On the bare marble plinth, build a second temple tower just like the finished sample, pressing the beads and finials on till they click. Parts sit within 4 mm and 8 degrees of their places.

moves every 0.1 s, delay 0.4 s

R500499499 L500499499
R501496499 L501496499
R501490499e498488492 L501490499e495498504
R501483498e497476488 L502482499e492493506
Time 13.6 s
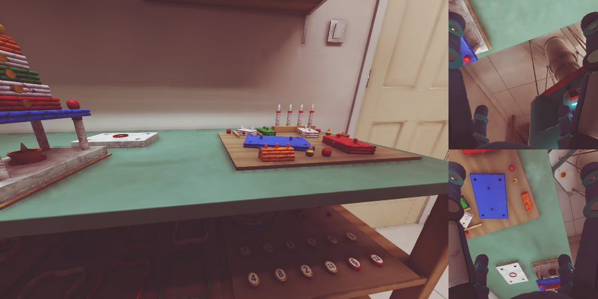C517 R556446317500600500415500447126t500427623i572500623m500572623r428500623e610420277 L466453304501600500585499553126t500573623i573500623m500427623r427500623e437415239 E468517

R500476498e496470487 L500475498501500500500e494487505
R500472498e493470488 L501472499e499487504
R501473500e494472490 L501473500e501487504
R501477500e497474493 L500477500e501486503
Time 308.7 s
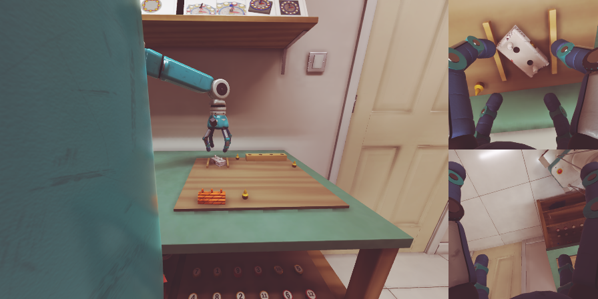C516 R591448166500600500450500586126t500427623i572500623m500572623r428500623e541415118 L494539394500600500420500440073t500544623i543500623m500457623r457500623e436467356 E560516

Lt500491500m500506500
Lm500506500
Lm500505500
hold
hold
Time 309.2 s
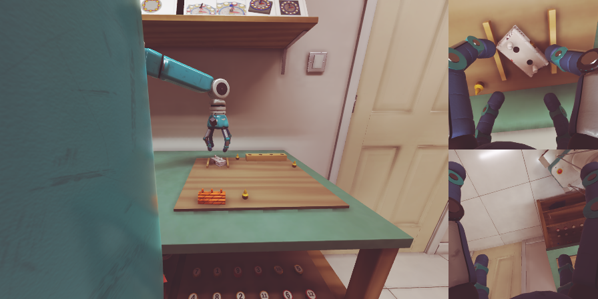C516 R591448166500600500450500586126t500427623i572500623m500572623r428500623e541415118 L494539394500600500420500440059t500535623i543500623m500462623r457500623e436467356 E560516

hold
hold
Lt500495500m500505500
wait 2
Lm500504500
hold
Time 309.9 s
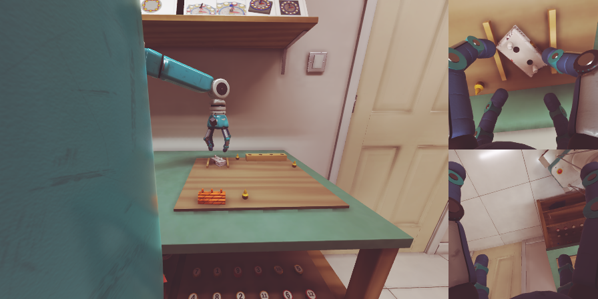C516 R591448166500600500450500586126t500427623i572500623m500572623r428500623e541415118 L494539394500600500420500440053t500533623i543500623m500466623r457500623e436467356 E560516

hold
hold
hold
hold
L500506500500501500500
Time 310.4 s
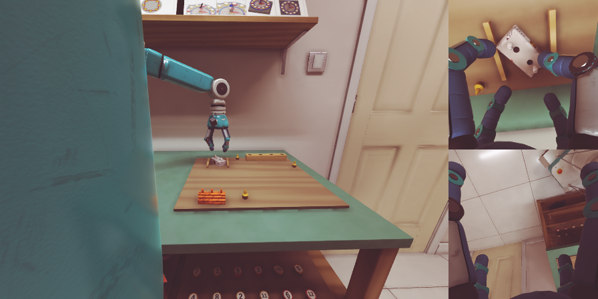C516 R591448166500600500450500586126t500427623i572500623m500572623r428500623e541415118 L494539394500600500420500440042t500528623i543500623m500473623r457500623e436467356 E560516

L500514500
L500520500500501500500
L500521500
L500518500500501500500
L499513500
L499509500
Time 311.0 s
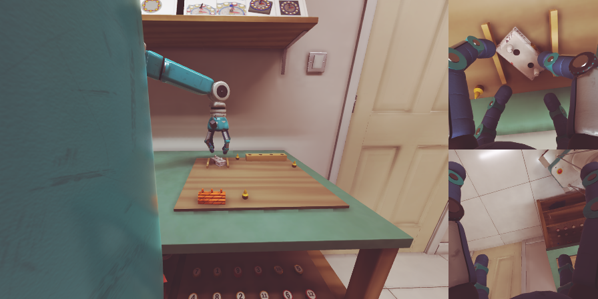C516 R591448166500600500450500586126t500427623i572500623m500572623r428500623e541415118 L494543395500600500419500441042t500528623i543500623m500473623r457500623e437469356 E560516

L500508499
L500505499
hold
hold
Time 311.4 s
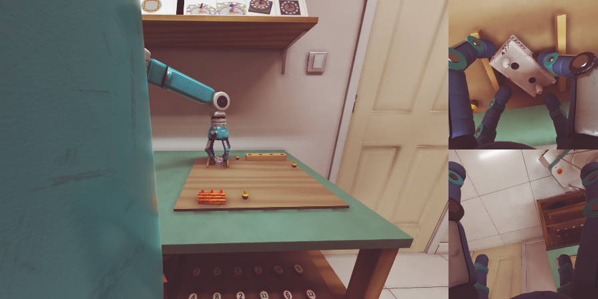C516 R591447166500600500450500586126t500427623i572500623m500572623r428500623e541415117 L494550395500600500419500442042t500528623i543500623m500473623r457500623e438472357 E560516

hold
Lt500495502i496500501m500503501r505500501
Lt500494501i497500502r503500502
Lt500494501m500503501r503500502
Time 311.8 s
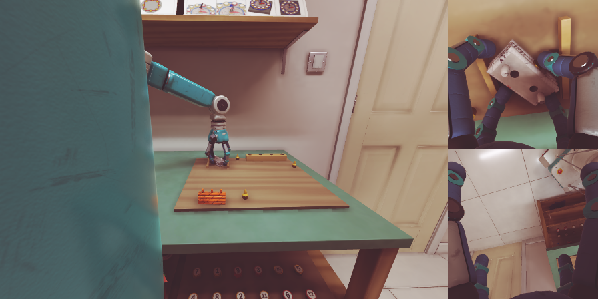C516 R591448166500600500450500586126t500427623i572500623m500572623r428500623e541415118 L494553395500600500419500442042t500528623i543500623m500473623r457500623e438473357 E560516

Lt500494500i497500501m500504500r504500501
Lt500494501i496500501m500505500r505500501
Lt500494500i495500501r506500500
L500499500t500493500i495500500m500506499r506500500
Li494500500
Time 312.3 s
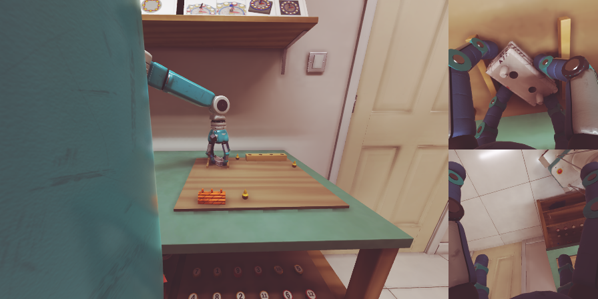C516 R591448166500600500450500586126t500427623i572500623m500572623r428500623e541415118 L494552395500600500419500442034t500523625i540500625m500475624r460500625e438472357 E560516

Lt500492499i493500499
hold
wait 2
L500496500
L500490500
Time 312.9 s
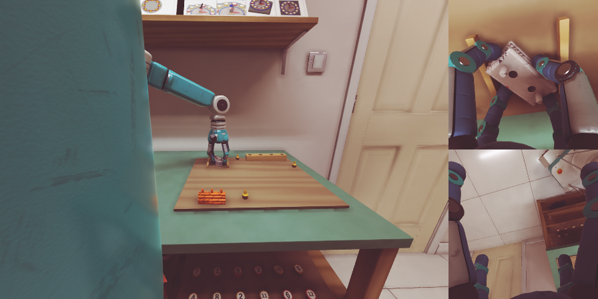C516 R591448166500600500450500586126t500427623i572500623m500572623r428500623e541415118 L494552395500600500419500442032t500521627i537500625m500476625r461500626e438472357 E560516

L498480500500499499500
L494472500500498499500
L482467498500494500500
L469466497500491500500
L458468496500489500500
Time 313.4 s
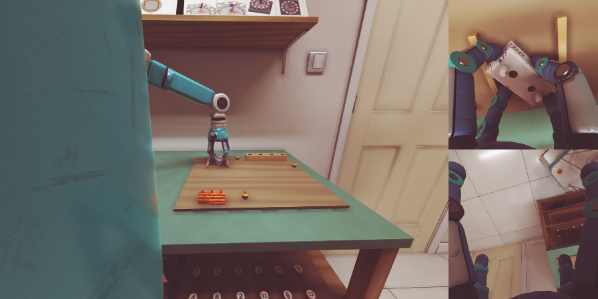C516 R591447166500600500450500586126t500427623i572500623m500572623r428500623e541415117 L494548394500600500419500441032t500521628i537500625m500475625r461500626e437470356 E560516

L454472496500488500500
L454474496500487500500
L454475496499487500500
L453476495499488500500e478475474
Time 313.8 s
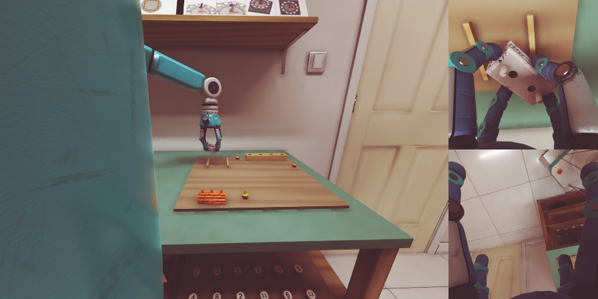C516 R591447166500600500450500586126t500427623i572500623m500572623r428500623e541415118 L482535394500600500426501432032t500521628i537500625m500475625r461500626e427460351 E560516

L452477495500488500500e480478474
L452478496500488500500e482480474
L452479496499488500500e485482474
L452480496500487500500e486485475
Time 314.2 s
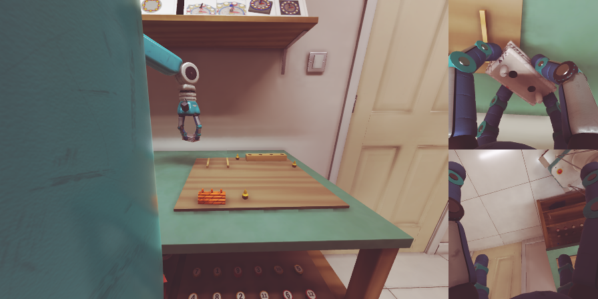C516 R591448166500600500450500586126t500427623i572500623m500572623r428500623e541415118 L462524392500600500440500420032t500521628i537500625m500475625r461500626e417447340 E560516

L451481496500487501500
L450481496500488501500
L450483495499488500500
L450485495499488500500
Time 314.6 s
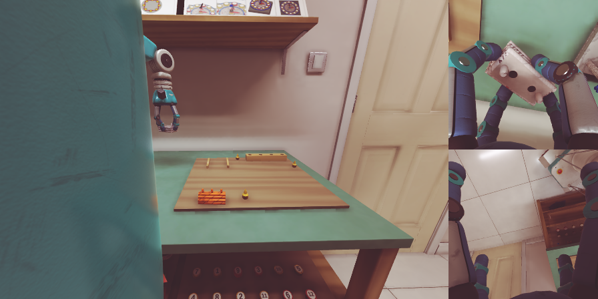C516 R591447166500600500450500586126t500427623i572500623m500572623r428500623e541415118 L441515390501600501456501410032t500521628i537500625m500475625r461500626e410439329 E560516

L450486496500488500500
L449487496500488500500
L449488496500488500500
L451491496500488501500
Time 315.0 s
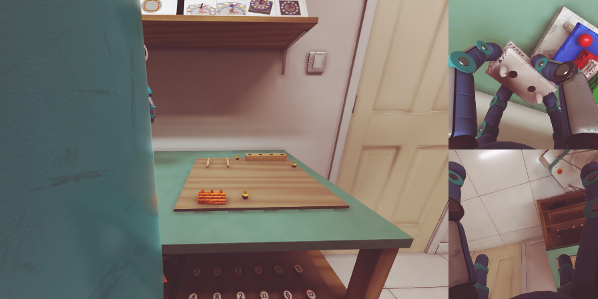C516 R591448166500600500450500586126t500427623i572500623m500572623r428500623e541415118 L420508388500600500473500404032t500521628i537500625m500475625r461500626e406435320 E560516

L456494496500489501500
L470503498500492500500
L485511499500496500500
L495510500
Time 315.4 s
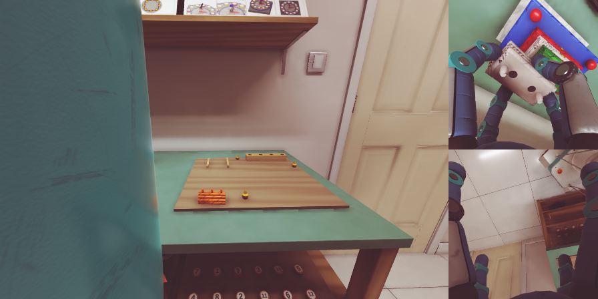C516 R591447166500600500450500586126t500427623i572500623m500572623r428500623e541415118 L398504386500600500491501400032t500521628i537500625m500475625r461500626e403435316 E560516

hold
hold
hold
hold
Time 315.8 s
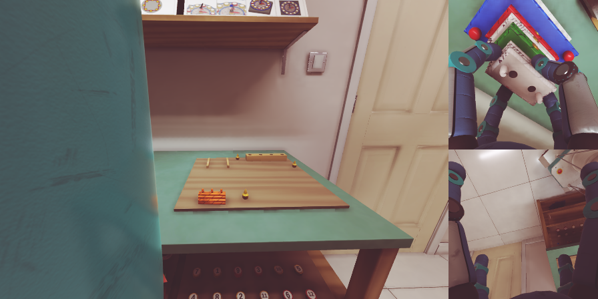C516 R591447166500600500450500586126t500427623i572500623m500572623r428500623e541415117 L389506386500600501499501400032t500521628i537500625m500475625r461500626e402437316 E560516

hold
L501499500500499500500
hold
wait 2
L500500500499501500500
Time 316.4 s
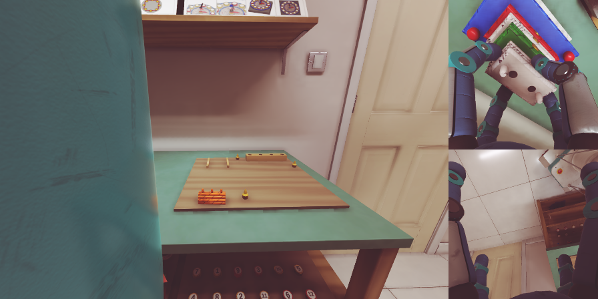C516 R591447166500600500450500586126t500427623i572500623m500572623r428500623e541415118 L389507386500600501499501400032t500521628i537500625m500475625r461500626e402437316 E560516

L500501500498502500500
L500503499497501500500
L500504499
L500504500
L500504500
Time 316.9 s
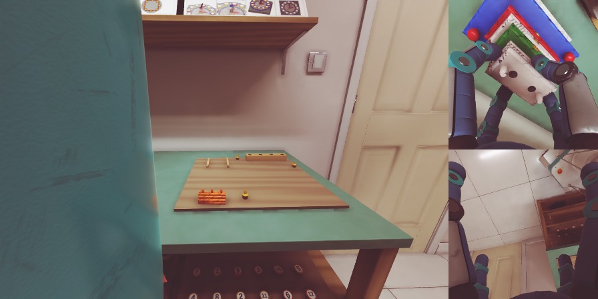C516 R591447166500600500450500586126t500427623i572500623m500572623r428500623e541415118 L390507386500600499498499400032t500521628i537500625m500475625r461500626e402437317 E560516

L499505500
L499505500
L499505501
L499504501
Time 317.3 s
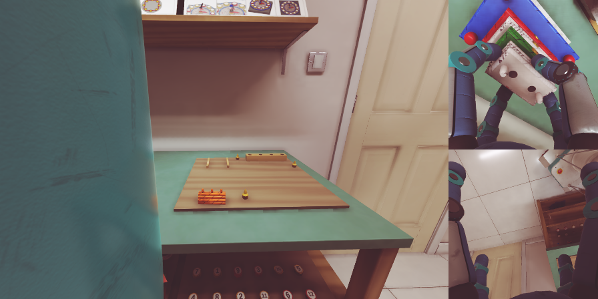C516 R591447166500600500450500586126t500427623i572500623m500572623r428500623e541415118 L390509385500600497498497400032t500521628i537500625m500475625r461500626e402438318 E560516

L499504500
L500504499
L500504500
L499500501
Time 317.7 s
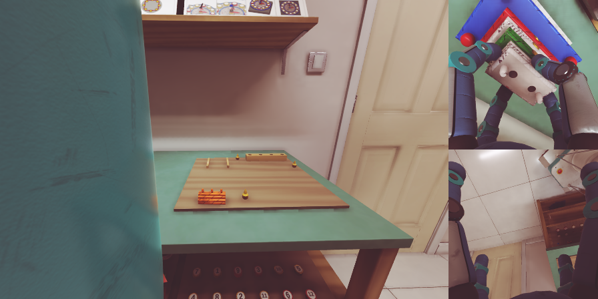C516 R591447166500600500450500586126t500427623i572500623m500572623r428500623e541415118 L389512386500600497498497400032t500521627i537500625m500475625r461500626e402438319 E560516

L500499500
hold
hold
hold
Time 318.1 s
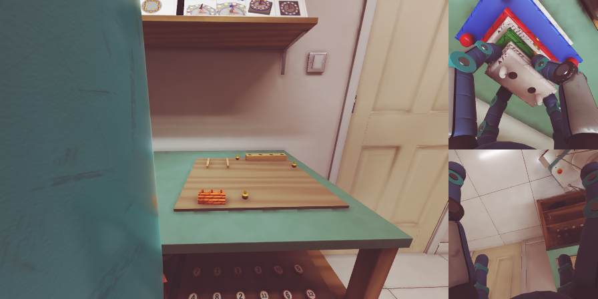C516 R591448166500600500450500586126t500427623i572500623m500572623r428500623e541415118 L389512386500600498498498400032t500520627i537500625m500475625r461500626e402439319 E560516

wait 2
Lt500497499i497500500m500503499r503500500
L499499500t500501500i501500500m500499500r499500500
Lt500502500i502500500m500498500r498500500
L500499500t500503500i503500500m500497500r497500500
Lt500504499i504500499m500496499r496500499
Lt500510498i506500499m500494499r494500499
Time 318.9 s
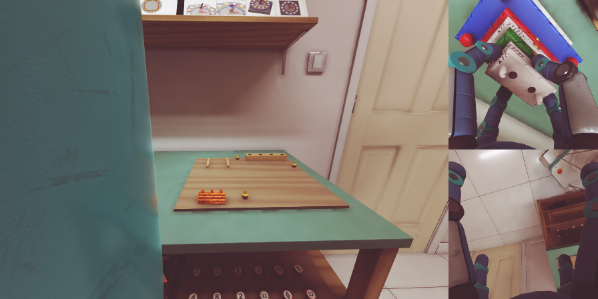C516 R591448166500600500450500586126t500427623i572500623m500572623r428500623e541415118 L389512386500600497498497400034t500522628i538500626m500474625r460500626e402439319 E560516

Lt500517496i512500498m500488498r489500498
Lt500519496i515500498m500484498r486500498
L499496500t500513498i509500499m500488499r491500499
L500492500t500506499i502500499r498500499
L501485500500501500500t500501500i496500500m500498500r504500499
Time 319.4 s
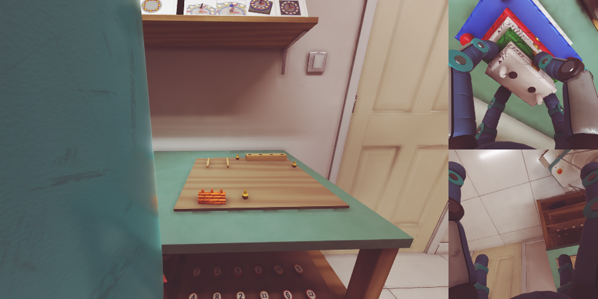C516 R591447166500600500450500586126t500427623i572500623m500572623r428500623e541415118 L389512386500600497498497400045t500529626i543500625m500470625r455500625e402439319 E560516

L504479500500502500500i494500500r506500500
L513479500500507500500i493500500r507500500
L523482500500513500500i493500500r507500500
L531487500500516500500r506500500
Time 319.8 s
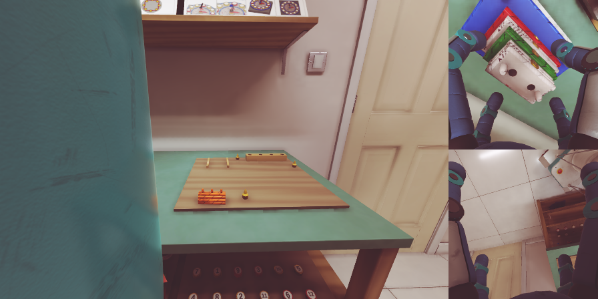C516 R591447166500600500450500586126t500427623i572500623m500572623r428500623e541415118 L389510386500600497498497400074t500544623i552500623m500457623r446500624e402438318 E560516

L534492500500516500500
L534497500500516500500i499500500
L532500499500515500500
L521507499500511500500t500499500
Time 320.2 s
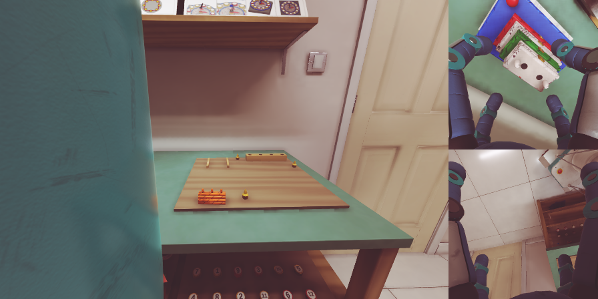C516 R591447166500600500450500586126t500427623i572500623m500572623r428500623e541415118 L396502386500600497484497401074t500544623i545500623m500457623r454500623e403435316 E560516

L509512500500507499500
L502509500
hold
hold
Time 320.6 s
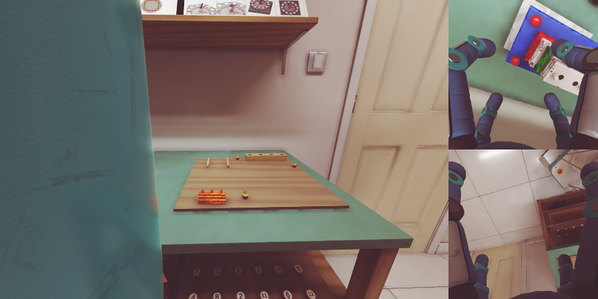C516 R591448166500600500450500586126t500427623i572500623m500572623r428500623e541415118 L411501385498600498463497407074t500544623i543500623m500457623r456500624e403435317 E560516

hold
L506495500t500496500i496500500m500504500r504500500
L514492500t500488500i488500500m500512500r512500500
L527497500501501500500t500488500i488500500m500512500
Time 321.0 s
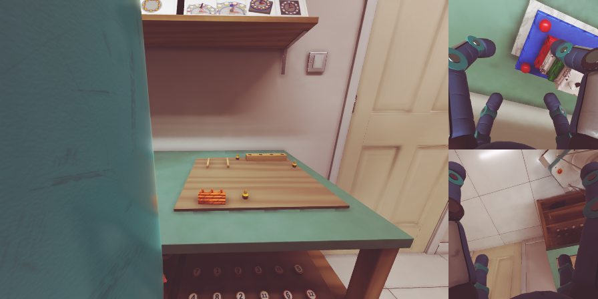C516 R591448166500600500450500586126t500427623i572500623m500572623r428500623e541415118 L412505386499600498459497409073t500543623i543500623m500457623r456500624e403435317 E560516

L540505500501502500500t500487500i488500500m500512500r513500500
L547510500500502500500t500487500i487500500m500513500r513500500
L549511500500502500500t500488500i487500500m500513500r513500500
L550511500t500494499i494500499m500506499r507500499
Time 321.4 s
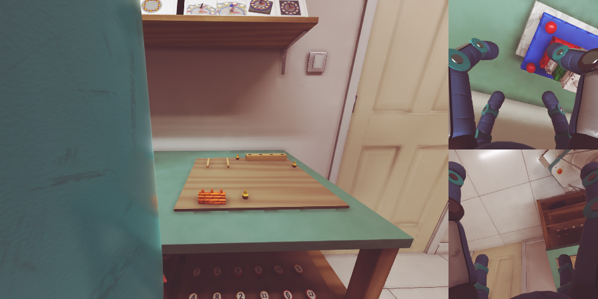C516 R591448166500600500450500586126t500427623i572500623m500572623r428500623e541415118 L418503386499600498458498409056t500534624i535500624m500465624r464500624e404435318 E560516

L550511500501502500500t500496499i494500499m500506499r506500499
L550511500t500495499i494500498m500506498r506500498
L549511499501502500500t500499500i497500500m500503500r503500500
L549511500t500496499i494500498m500506498r507500498
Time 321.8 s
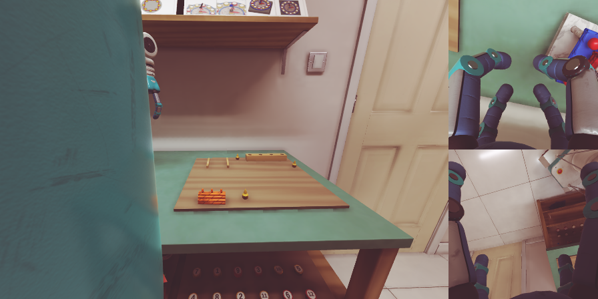C516 R591447166500600500450500586126t500427623i572500623m500572623r428500623e541415118 L436508386499600499456498410031t500521624i523500624m500477624r477500624e407435322 E560516

L549511500500502499500t500501501i500500501m500500501r500500501
L547512500500502499500
L541514500501502499500t500502501
L526516500t500501500
